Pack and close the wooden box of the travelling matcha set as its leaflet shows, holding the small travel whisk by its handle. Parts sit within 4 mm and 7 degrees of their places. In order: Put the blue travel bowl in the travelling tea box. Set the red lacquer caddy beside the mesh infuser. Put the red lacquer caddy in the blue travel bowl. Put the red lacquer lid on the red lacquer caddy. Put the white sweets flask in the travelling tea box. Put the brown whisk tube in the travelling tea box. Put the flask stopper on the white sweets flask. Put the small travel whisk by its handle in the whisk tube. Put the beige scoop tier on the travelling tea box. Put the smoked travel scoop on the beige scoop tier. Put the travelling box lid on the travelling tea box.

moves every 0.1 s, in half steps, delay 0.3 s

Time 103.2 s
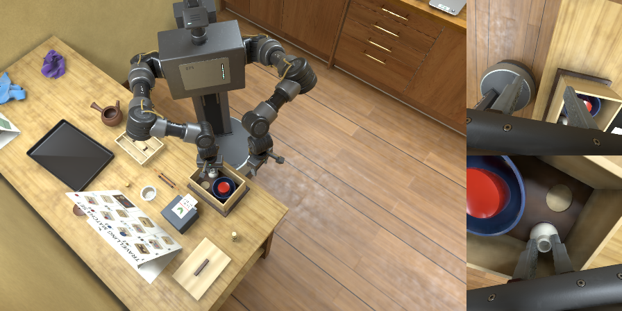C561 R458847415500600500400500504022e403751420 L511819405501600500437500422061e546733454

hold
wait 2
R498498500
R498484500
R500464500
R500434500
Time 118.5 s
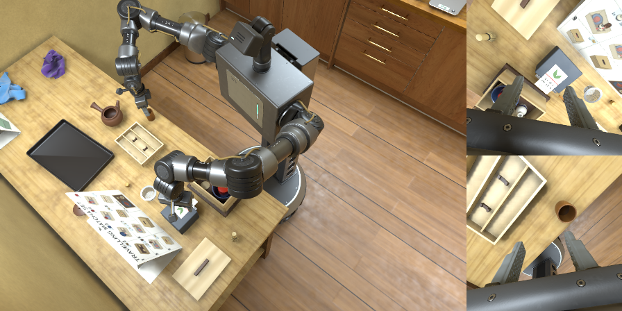C561 R377829492501600500476500597060e381737548 L437796354500600499402500518061e497710347

R492544515
R497528504
R500514500
hold
hold
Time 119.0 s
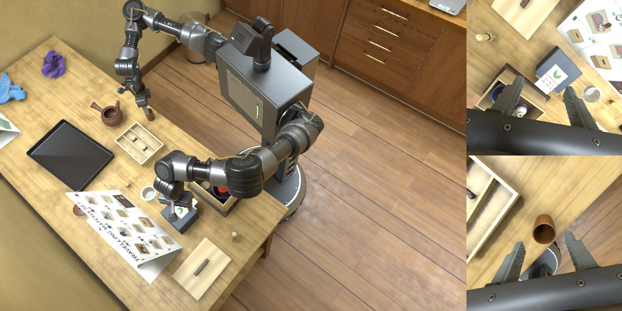C561 R373841501500600500477500597060e383744553 L437796354500600499402500518061e497710347

hold
R500510500e498512502
R500524500e498524500
R500540500e496528499
R500546500e495528495
R500538500e496524499
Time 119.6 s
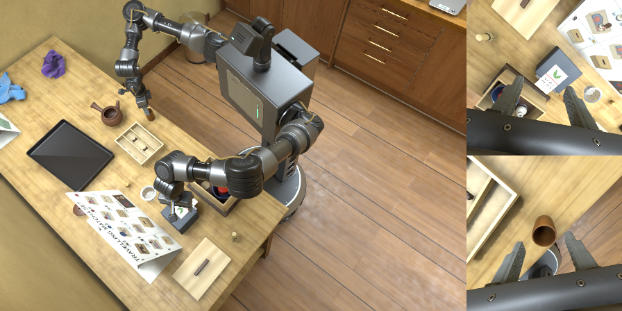C561 R373843500500600500477500597060e382747553 L437796354500600499402500518061e497710347

R502526500e498520502
R500512500
hold
hold
R500498500500500500479
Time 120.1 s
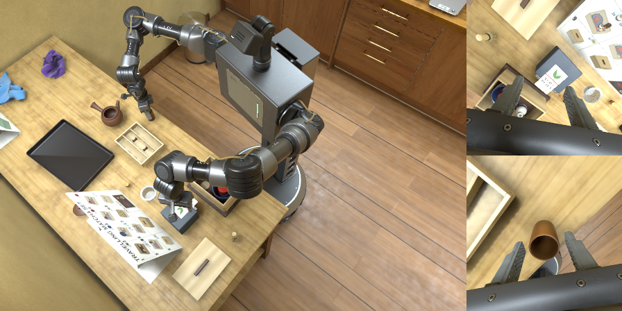C561 R373852501500600500477500597060e381752552 L437796354500600499402500518061e496710347

hold
hold
hold
hold
R502500500500500500496
hold
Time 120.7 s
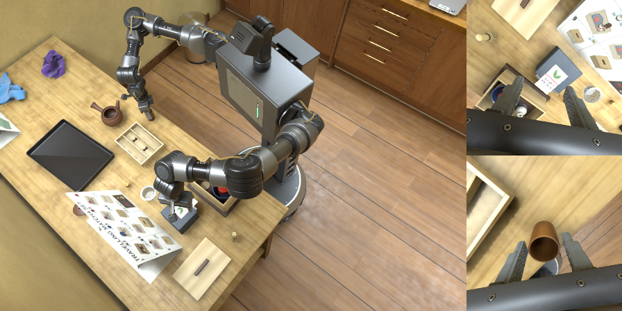C561 R373852501500600500477500597042e381752552 L437796354500600499402500518061e497710347

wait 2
R500484500
R501466496
R512448482
R528442464
R546444438
R560452416500500498500e474466425
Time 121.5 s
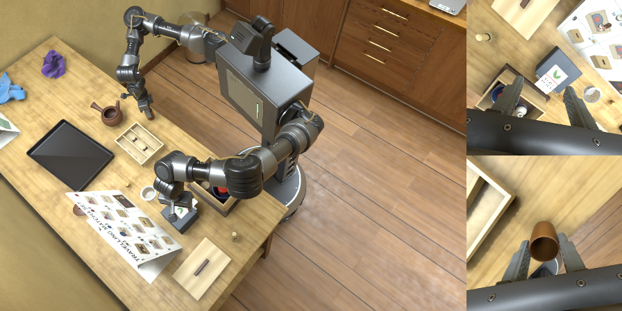C561 R373848500500600500477500597041e382750553 L437796354500600499402500518061e497710347

R566460405e472466405
R570462402e476466390
R572464402e481468383
R572466404e488468378
R572466404e498456373
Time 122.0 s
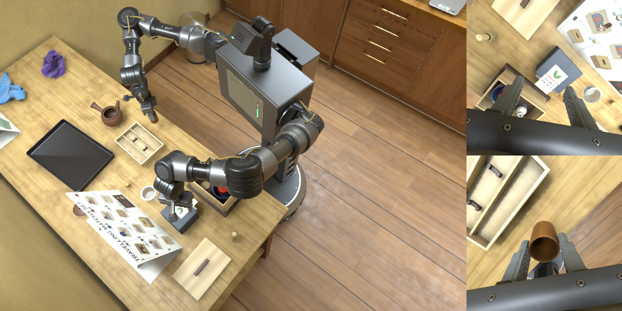C561 R386836483500600500477500597041e376743535 L437796354500600499402500518061e497710347

R572466402e509446368
R574466402e519448368
R574466404e528462373
R574466404e533468381
R575468406e540470386
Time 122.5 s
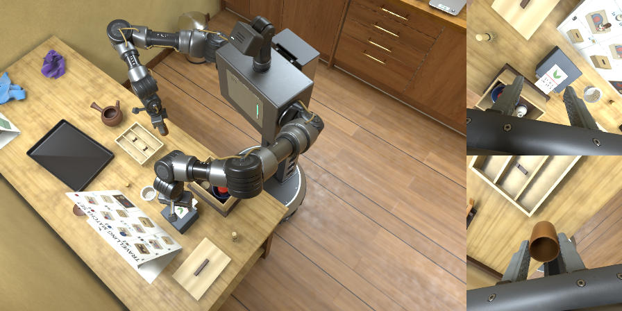C561 R403827459500600500477500597041e376732503 L437796354500600499402500518061e497710347

R575470406
R577472406
R579474405
R581478405
R583486407e572488402
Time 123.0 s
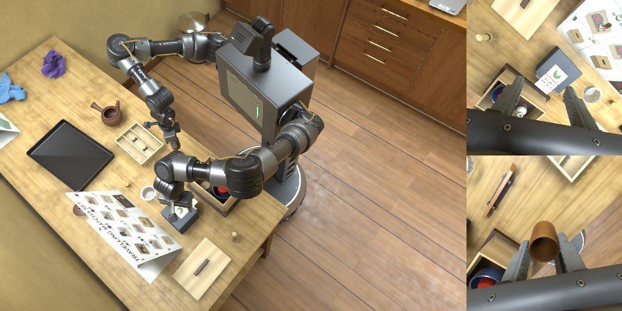C561 R421819435500600500477500597041e386725475 L437796354500600499402500518061e497710347

R581494409
R578508415
R571524424
R548548450
R525568473
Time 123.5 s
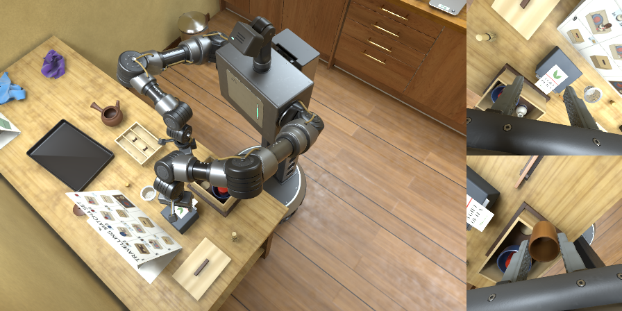C561 R440816412500600500477500597041e403723451 L437796354500600499402500518061e497710347

R507584491
R500590500
R498588500
R500580500
R502560500
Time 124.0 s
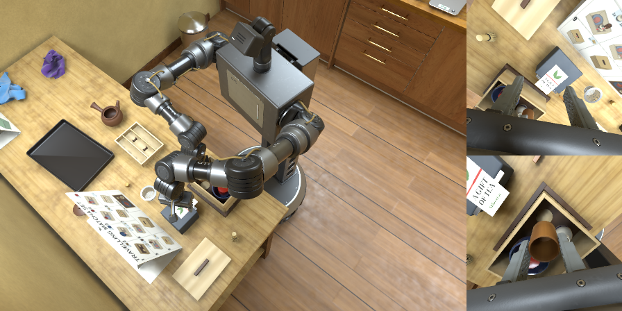C561 R449830403500600500477500597041e409737441 L437796354500600499402500518061e497710347

R500538502
R500518502
hold
hold
hold
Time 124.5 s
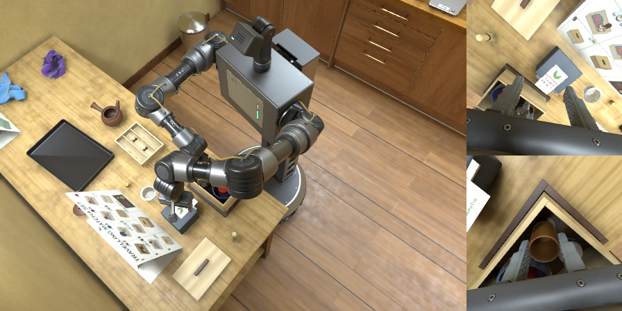C561 R448846403500600500477500597041e409747439 L437796354500600499402500518061e497710347

R500502500
R498504500
R498508500
R498508500
R500510502
R500510500
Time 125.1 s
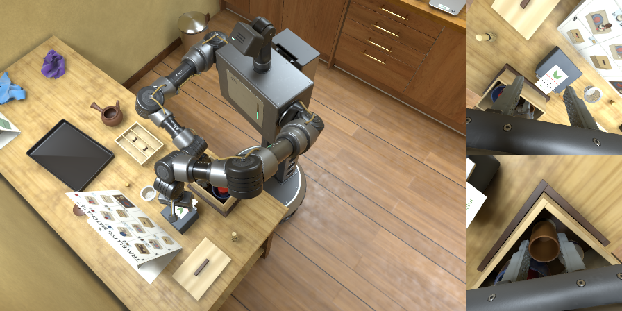C561 R448847403500600500477500597041e409748439 L437796354500600499402500518061e497710347

R500508500
R500508500
R500508500
R500506500
R500504500
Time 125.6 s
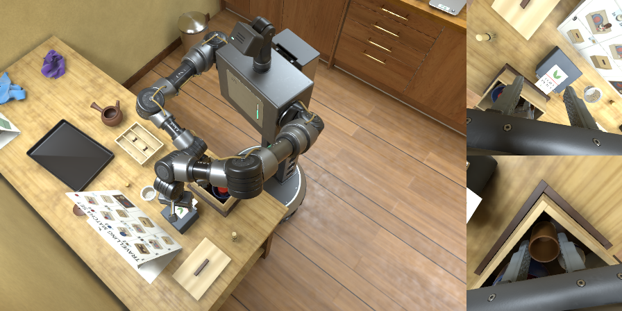C561 R448849403500600500477500597041e409750439 L437796354500600499402500518061e497710347

hold
hold
R500500500500500500510
R500500500500500500509
hold
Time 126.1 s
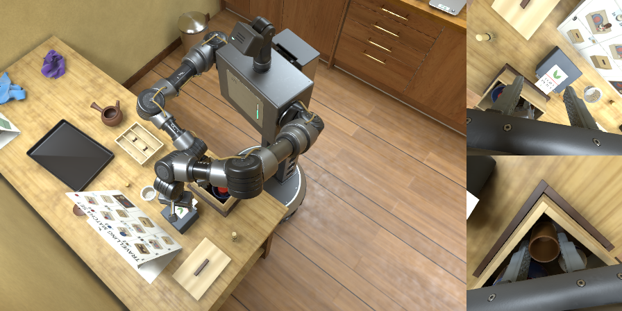C561 R448850403500600500477500597041e409750439 L437796354500600499402500518061e497710347

hold
R500496502
R500482502
R500462500
R500432500
R498412500
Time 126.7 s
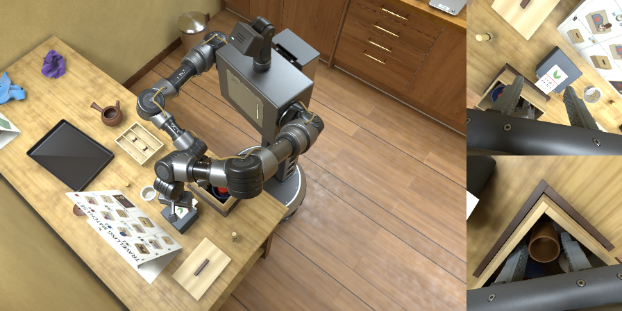C561 R448850403500600500477500597050e409750439 L437796354500600499402500518061e497710347

R486410498
R469426496500498500490
R432448491502494500500
R400464489502492500500
R379480487500492500500
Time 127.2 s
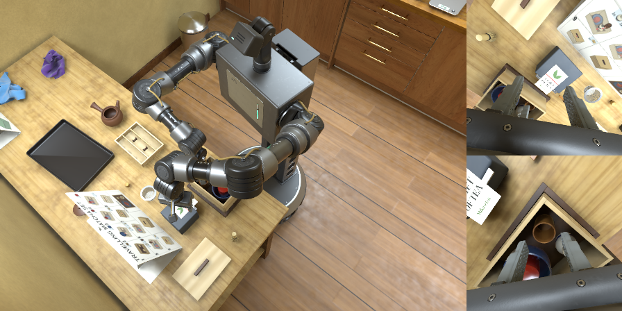C561 R447832403500600500477500597050e407736443 L437796354500600499402500518061e497710347

R374492492500490500500
R374500496500488500500e468494536
R375506498500488500500e472496534
R375512500500488502500
R375516504498488502500
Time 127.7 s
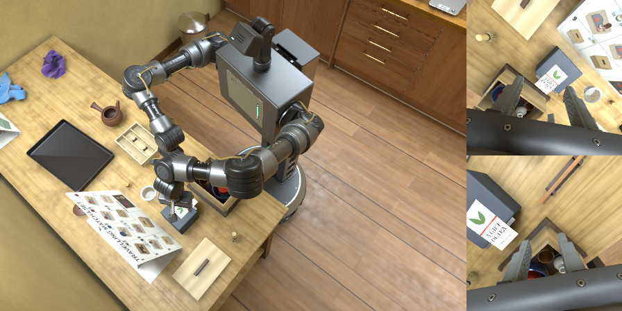C561 R421826401500600500470500595040e398732453 L437796354500600499402500518061e497710347

R376522506498488502500
R376528508500488500500
R380536509500490500500
R382540507498490500500
R386548507498490502500e500568486
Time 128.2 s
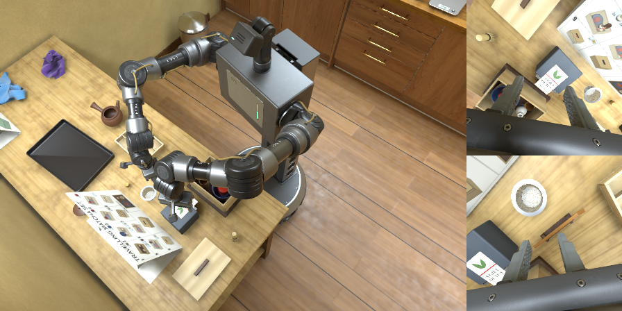C561 R391830402500600500460500592040e393735458 L437796354500600499402500518061e497710347

R392556506500492502500e512586468
R414566507500494500500e523598461
R440566504e533590461
R472554500500496502500
R490536499
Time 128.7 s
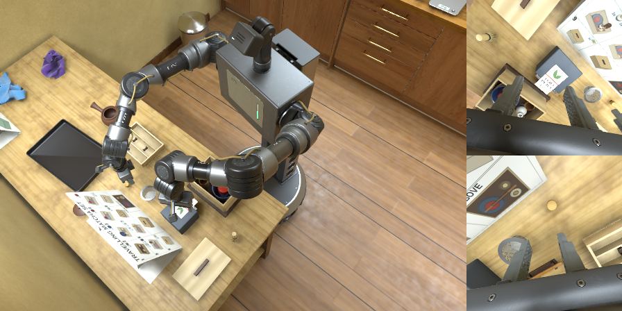C561 R363841404501600500453500588040e395752453 L437796354500600499402500518061e497710347

R500518498
hold
hold
hold
hold
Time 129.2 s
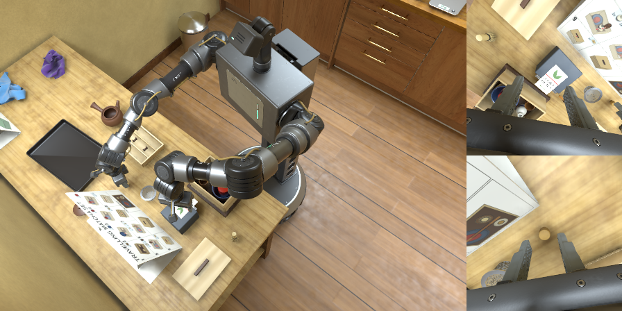C561 R357850404500600500451500587040e399762449 L437796354500600499402500518061e497710347

R500510500
R498518500
R500532502
R498534500
R500530500
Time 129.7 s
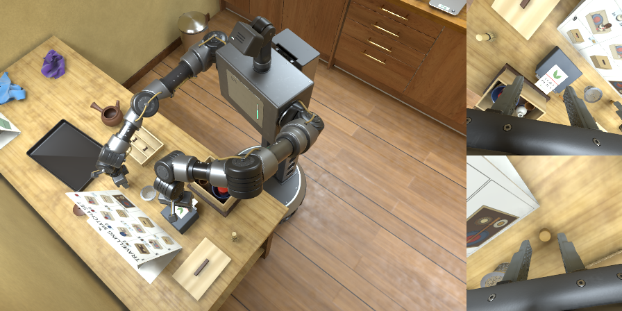C561 R357852404500600500451500587040e399764448 L437796354500600499402500518061e497710347

R500520500
hold
R500504500
hold
R500500500500500500476
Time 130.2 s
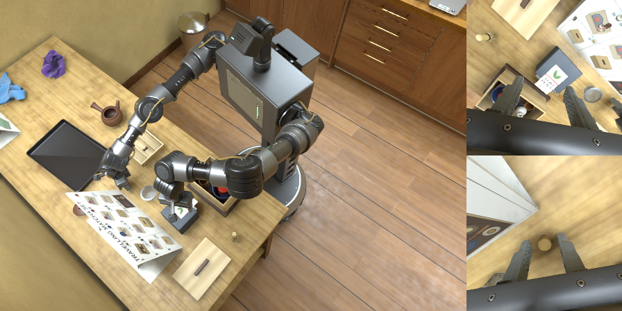C561 R357858404500600500451500587040e401769447 L437796354500600499402500518061e497710347

hold
hold
hold
hold
hold
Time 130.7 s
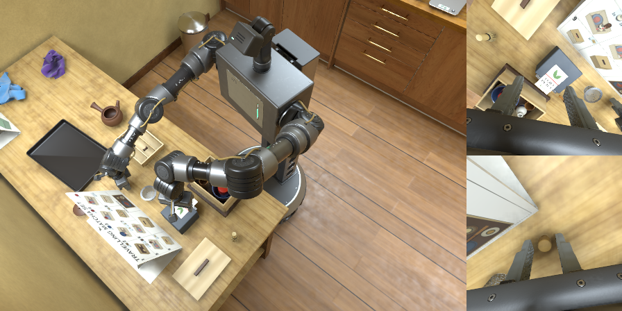C561 R357858404500600500451500587020e402769447 L437796354500600499402500518061e497710347

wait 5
R500500502
hold
hold
hold
R500482500
R504466501
R521448505
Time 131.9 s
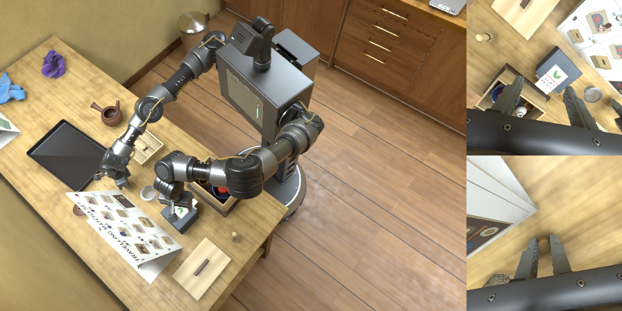C561 R357858405500600500451500587019e401769447 L437796354500600499402500518061e497710347

R546438510
R572430513
R595432516500498500500
R607438519500496498500
R613442518500496498500
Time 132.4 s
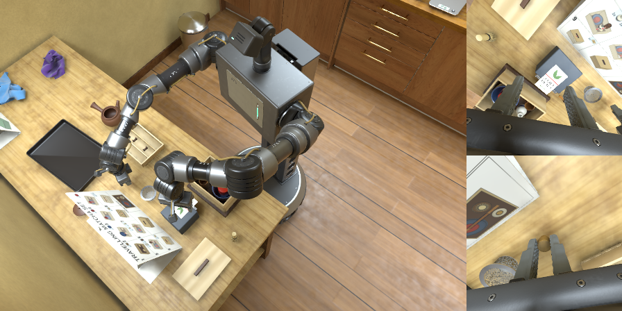C561 R364847406500600500451500587019e392755457 L437796354500600499402500518061e497710347

R615448516e491448523
R619452515502496500500e503442508
R619456515e515436492
R621460513502496498500e520450483
R622462509e523460477
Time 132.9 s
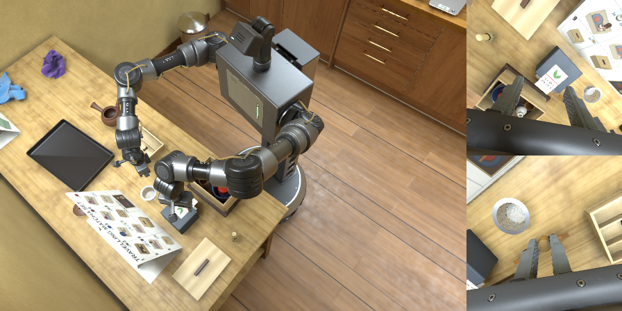C561 R391833409499600499449500586019e386741466 L437796354500600499402500518061e497710347

R624466508502496498500
R624470504e539464459
R625476502502496498500e548462451
R625482502e554468447
R626490506502498498500e553484445
